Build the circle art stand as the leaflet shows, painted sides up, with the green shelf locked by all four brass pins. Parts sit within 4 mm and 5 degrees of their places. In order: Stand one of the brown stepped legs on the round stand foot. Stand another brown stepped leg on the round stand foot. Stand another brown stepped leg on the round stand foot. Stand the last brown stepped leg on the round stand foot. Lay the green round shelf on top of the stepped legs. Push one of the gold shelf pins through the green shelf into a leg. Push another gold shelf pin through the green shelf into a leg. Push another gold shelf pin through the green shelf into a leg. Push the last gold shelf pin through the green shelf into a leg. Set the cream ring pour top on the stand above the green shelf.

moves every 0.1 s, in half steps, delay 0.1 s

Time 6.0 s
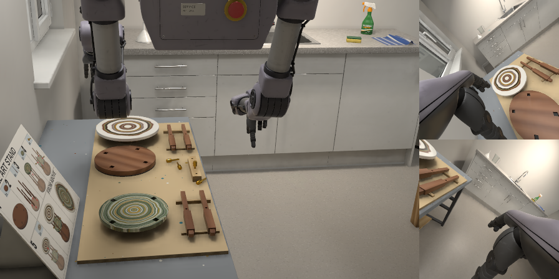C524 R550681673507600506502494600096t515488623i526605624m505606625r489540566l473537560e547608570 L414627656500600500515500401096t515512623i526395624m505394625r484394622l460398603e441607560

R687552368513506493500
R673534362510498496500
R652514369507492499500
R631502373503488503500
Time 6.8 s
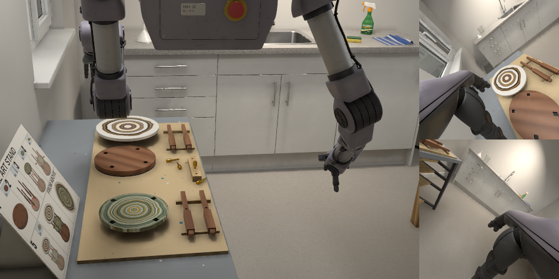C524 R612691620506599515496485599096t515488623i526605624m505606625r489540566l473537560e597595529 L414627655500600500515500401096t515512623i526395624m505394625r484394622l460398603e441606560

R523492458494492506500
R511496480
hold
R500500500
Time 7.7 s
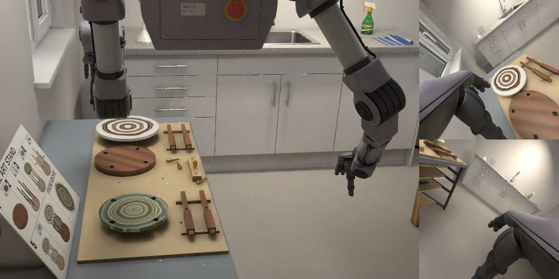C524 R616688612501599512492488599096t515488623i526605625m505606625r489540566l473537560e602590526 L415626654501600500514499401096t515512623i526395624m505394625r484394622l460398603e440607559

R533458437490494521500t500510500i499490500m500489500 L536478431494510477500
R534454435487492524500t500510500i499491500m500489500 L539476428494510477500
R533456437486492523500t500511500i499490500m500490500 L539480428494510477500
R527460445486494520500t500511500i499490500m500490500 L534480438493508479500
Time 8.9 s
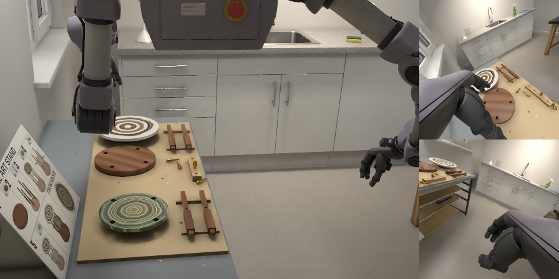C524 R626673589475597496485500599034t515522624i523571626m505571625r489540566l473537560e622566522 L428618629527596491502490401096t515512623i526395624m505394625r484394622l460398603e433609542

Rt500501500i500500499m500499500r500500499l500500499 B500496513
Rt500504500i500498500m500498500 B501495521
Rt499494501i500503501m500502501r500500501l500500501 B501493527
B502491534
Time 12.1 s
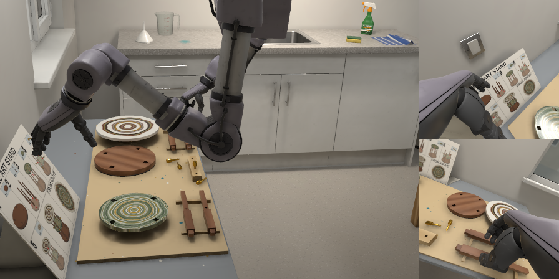C524 R483673708502597475400501495030t515524624i522569625m505569625r489540566l473538560e547566698 L423618515511596526599490492096t515512623i526395624m505394625r484394622l460398603e512609512

B501492532
B501494525
B501495518
B501497511
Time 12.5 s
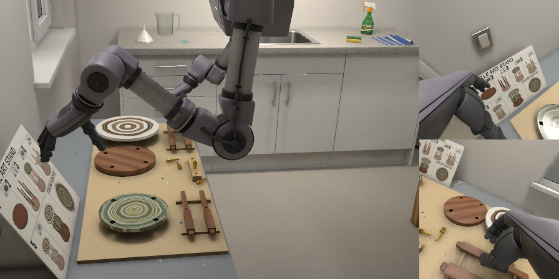C524 R472673707504597475401501487030t515524624i522569625m505569625r489540566l473538560e539566702 L428618510509596527600490500096t515512623i526395624m505394625r484394622l460398603e516609513

hold
hold
hold
hold
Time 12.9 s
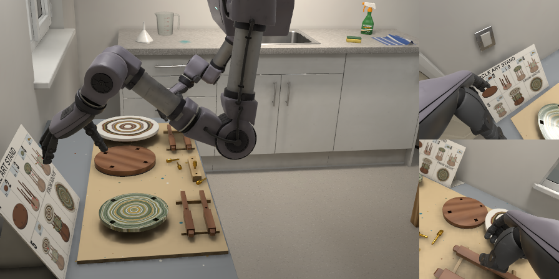C524 R469673707504597475401500485030t515524624i522569625m505569625r489540566l473538560e536566703 L429618509509596527599490502096t515512623i526395624m505394625r484394622l460398603e517609514

R499522501
R499544501
R497552497
R499542499
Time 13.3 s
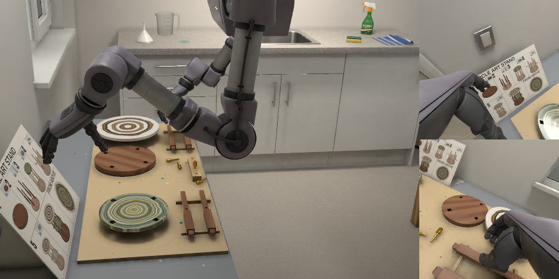C524 R469677707504597475401500485030t515524624i522569625m505569625r489540566l473538560e535572699 L429618509509596527599490502096t515512623i526395624m505394625r484394622l460398603e517609514

R499524501500500500500
hold
R500500500
hold
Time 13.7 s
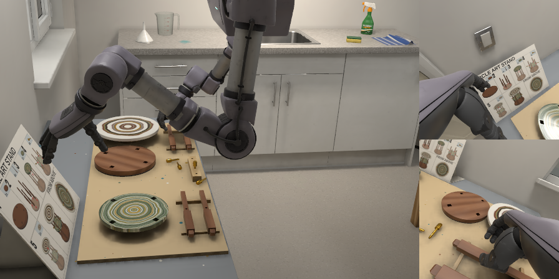C524 R468683707504597474401500485030t515524624i522569625m505569625r489540566l473538560e533578695 L429618509509596527599490502096t515512623i526395624m505394625r484394622l460398603e517609514

R500504500
R500522500
R500542500
R499552499
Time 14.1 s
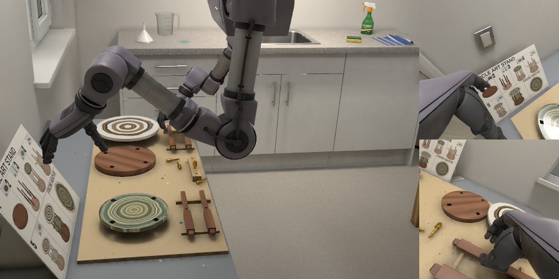C524 R469685707504597475401500485030t515524624i522569625m505569625r489540566l473538560e532580694 L429618509509596527599490502096t515512623i526395624m505394625r484394622l460398603e517609514

R500548500
R500542500
R500532500
R500518500
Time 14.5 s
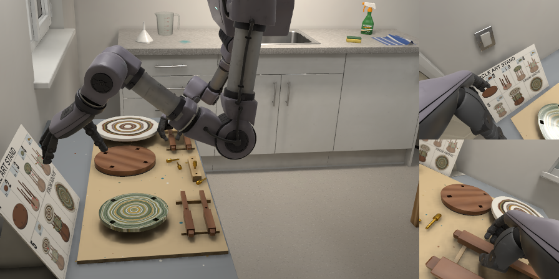C524 R469695707504597474401500485030t515524624i522569625m505569625r489540566l473538560e524590687 L429618509509596527599490502096t515512623i526395624m505394625r484394622l460398603e517609514

hold
hold
hold
Rt500501500i500499500m500499500
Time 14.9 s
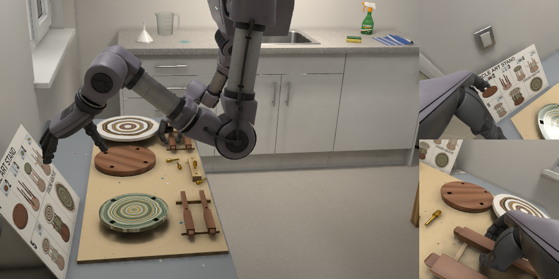C524 R469697707504597474401500485030t515524624i522569625m505569625r489540566l473538560e521592685 L429618509509596527599490502096t515512623i526395624m505394625r484394622l460398603e517609514

Rt500504500i500495500m500495500
hold
Ri500495500m500495500
Rt500503500i500495500m500495500
Ri500495500m500495500
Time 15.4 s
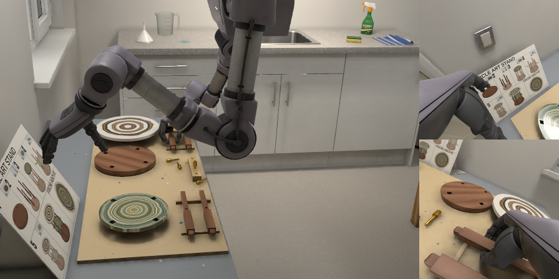C524 R469697707504597475401500485021t515528624i522564625m505563625r489540566l473538560e521592685 L429618509509596527599490502096t515512623i526395624m505394625r484394622l460398603e517609514

Rt500498500i500497500m500500499
R500500500t501512497i500495498m500495497r500500499l500500499
Rt503526492i499489496m500489495r500500497l500500497
Rt504535486i499484494m500485493
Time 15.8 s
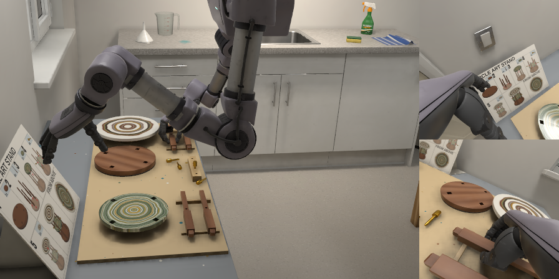C524 R469697707504597475401500485018t515528624i522561625m505561624r489540565l473538559e521592685 L429618509509596527599490502096t515512623i526395624m505394625r484394622l460398603e517609514

R500496500t504532486i499484493m500485493r500500497l500500497
R500484500t504533486i499482493m500483492r500500497l500500498
R499468501500502500500t504532486r500500497l500500498
R500452503r500500497l500500498
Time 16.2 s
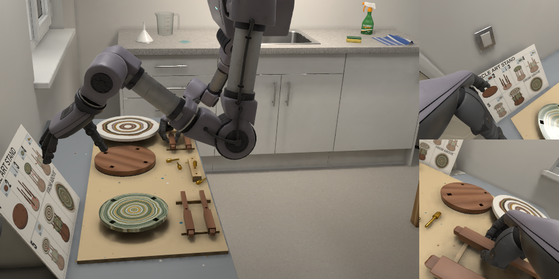C524 R468695707504597474401500485016t515530624i522561625m505561625r489540561l473538555e523591686 L429618509509596527599490502096t515512623i526395624m505394625r484394622l460398603e517609514

R499448501
R500466500r500501497l500501498
hold
hold
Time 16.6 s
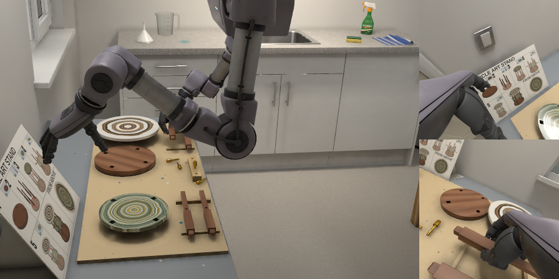C524 R468687707504597475401500486016t515530624i522561625m505561625r488541557l473538553e531582693 L429618509509596527599490502096t515512623i526395624m505394625r484394622l460398603e517609514

Rr500501499l500501499
R499496499
R493482496503496503500
R487470493506494509500r500501499l500501499
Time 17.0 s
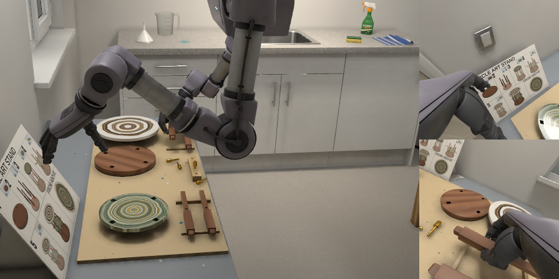C524 R468685706504597475401500485016t515530624i522561625m505561625r488542557l472539552e532581693 L429618509509596527599490502096t515512623i526395624m505394625r484394622l460398603e517609514

R476470487510488516500
R468478481515482521500
R461484477518480524500
R458488474520478526500
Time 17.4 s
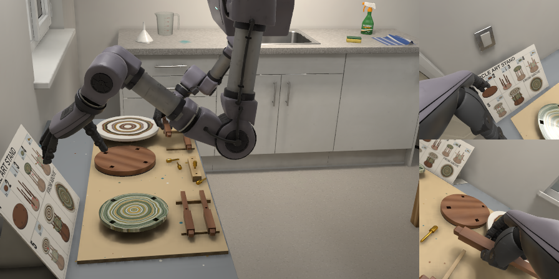C524 R462681704494598483404490475016t515530624i522561625m505561625r488542556l472540551e534578695 L429618509509596527599490502096t515512623i526395624m505394625r484394622l460398603e517609514

R459490476521480524500
R456490476522480526500
R455490474522480526500
R456492473522482526500
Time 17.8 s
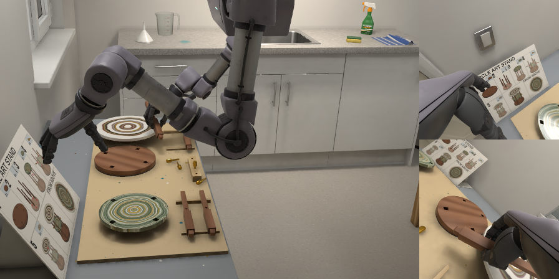C524 R453678700478598497412479458016t515530624i522561625m505561625r488543556l472540551e535580693 L429618509509596527599490502096t515512623i526395624m505394625r484394622l460398603e517609514

R458492474522482526500
R458490474522482526500
R458490474524484524500
R458488474525484526500
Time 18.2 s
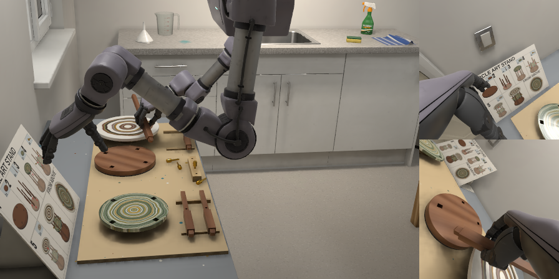C524 R442676694459591510424472442016t515530624i522561625m505561625r488542556l472540551e535585688 L429618509509596527599490502096t515512623i526395624m505394625r484394622l460398603e517609514

R459488473525484526500
R461488474525484526500
R459488473527486524500
R459488473527486524500
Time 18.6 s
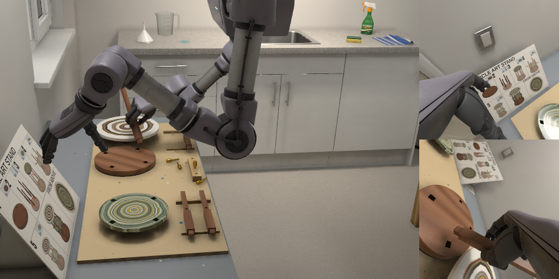C524 R434673690444580519435471430016t515530624i522561625m505561625r488543556l472540551e534588684 L429618509509596527599490502096t515512623i526395624m505394625r484394622l460398603e517609514

R462490473528486523500
R465490473528488523500
R463490472530488524500
R465492470528490523500
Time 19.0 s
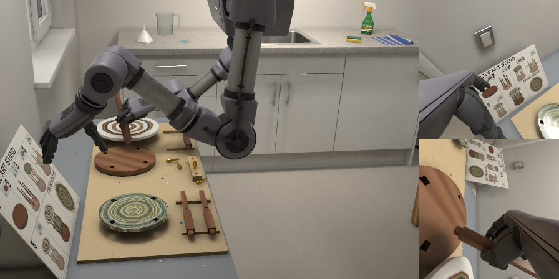C524 R424670684428563529448477418016t515530624i522561625m505561625r488542556l472540551e531594677 L429618509509596527599490502096t515512623i526395624m505394625r484394622l460398603e517609514

R465494470530490521500
R465496470530492521500
R466498472531492523500
R469500472531492520500
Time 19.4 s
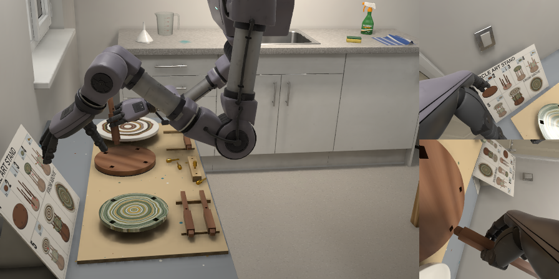C524 R416669678417543536456488411016t515530624i522561625m505561625r488543556l472540551e528600669 L429618509509596527599490502096t515512623i526395624m505394625r484394622l460398603e517609514

R470500473530494519500
R475504477527496516500
R482516484518496510500
R490526490508498506500
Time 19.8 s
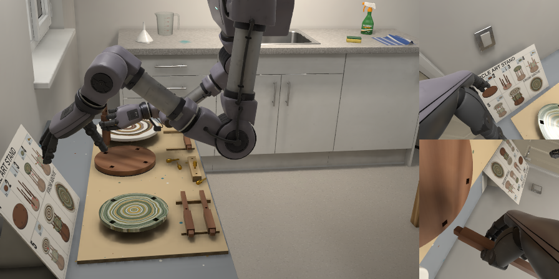C524 R411670673412527539460501408016t515530624i522561625m505561625r488543556l472540551e523604662 L429618509509596527599490502096t515512623i526395624m505394625r484394622l460398603e517609514

R496520496
R499508499501500501500
hold
hold
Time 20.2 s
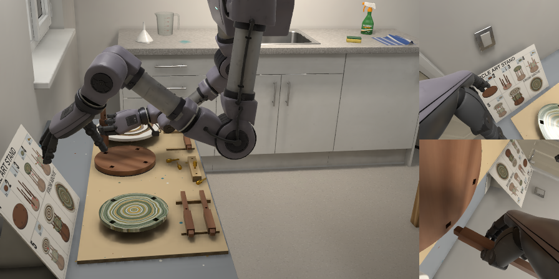C524 R410672673411524539460501408016t515530624i522561625m505561625r488542556l472540551e520605660 L429618509509596527599490502096t515512623i526395624m505394625r484394622l460398603e517609514

R501514499500500497500
R501526499499498496500
R501524499
R500516500
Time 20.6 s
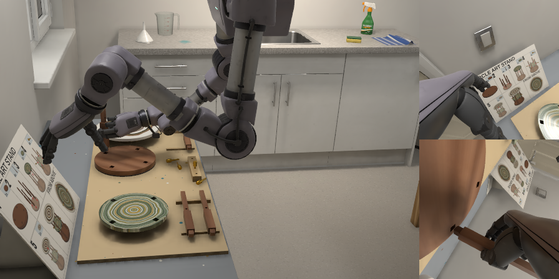C524 R410675672411526538461502408016t515530624i522561625m505561625r488543556l472540551e519605660 L429618509509596527599490502096t515512623i526395624m505394625r484394622l460398603e517609514

R500514500
R500512500
R500512500
R501512501
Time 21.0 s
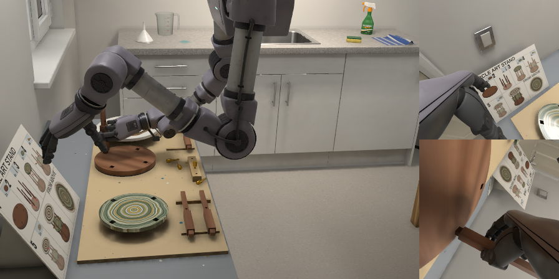C524 R410678672411526538461502408016t515530624i522561625m505561625r488542556l472540551e516606658 L429618509509596527599490502096t515512623i526395624m505394625r484394622l460398603e517609514

R500512500
R500512500
hold
hold
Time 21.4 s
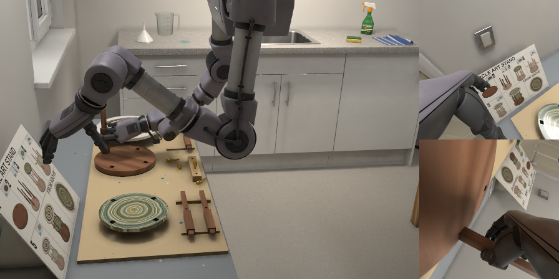C524 R410680672411526538461501408016t515530624i522561625m505561625r488542556l472540551e513607657 L429618509509596527599490502096t515512623i526395624m505394625r484394622l460398603e517609514

hold
R500502500t502517495i499490497m500491497
Rt500499500i500499500m500499500
Ri500501500m500501500
hold
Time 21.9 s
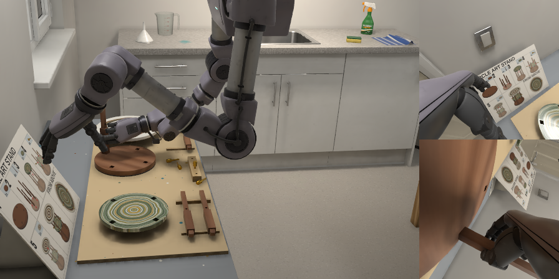C524 R410680672411526538461501408017t515529624i522562626m505562625r488543556l472540551e513607657 L429618509509596527599490502096t515512623i526395624m505394625r484394622l460398603e517609514

Rt500501500i500501500m500501500
Rt501500500i500501500m500501500
Rt500496500i500505500m500505500r500500501
Rt501495500i501507500m500507500r500498505l500499504
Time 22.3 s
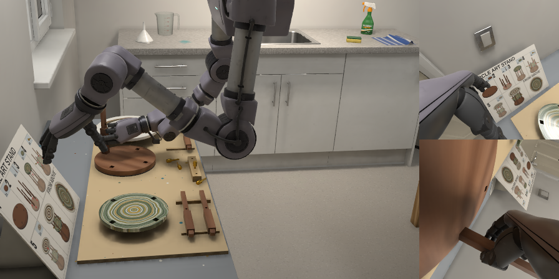C524 R411681672411526538461502408021t515527624i522564626m505564625r488543556l472540551e513607657 L429618509509596527599490502096t515512623i526395624m505394625r484394622l460398603e517609514

Rt500496500i500505500m500505500r500499505
Rt500499500r500499505l500499505
R511490494r500499505l500499504
R530474487t500501500r500499505l500499504
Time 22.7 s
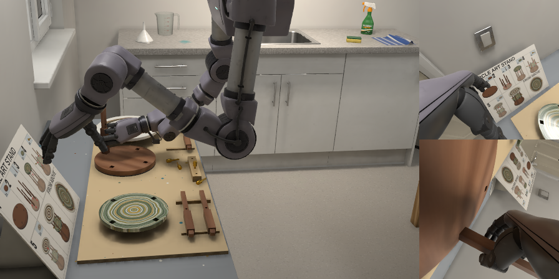C524 R411681672411526538461502408031t515523624i523570626m505570625r489541562l473539556e513607657 L429618509509596527599490502096t515512623i526395624m505394625r484394622l460398603e517609514

R551460483497500497500
R564446488492502494500
R564454502483504489500
R559476517475506483500
